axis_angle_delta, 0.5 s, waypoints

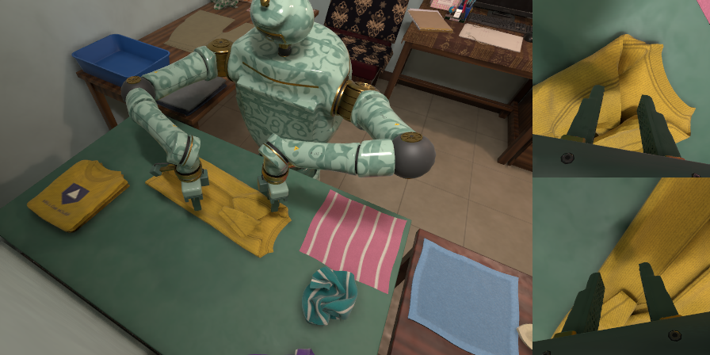R 547 -60 844, 0 0 -100, -73 -68 0, 37. L 434 133 837, 1 0 -100, 74 68 1, 36. Base. Camera 887 336 1541, -57 -29 -77, -49 87 3

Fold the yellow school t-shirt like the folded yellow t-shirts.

right position: 0.3 8.9 -0.9; rotation: -0.01 -0.03 1.00 18.7
left position: -1.2 1.4 -0.8; rotation: 0.00 0.00 1.00 18.2; gripper: 3.9
base: 0.0 0.0 0.0
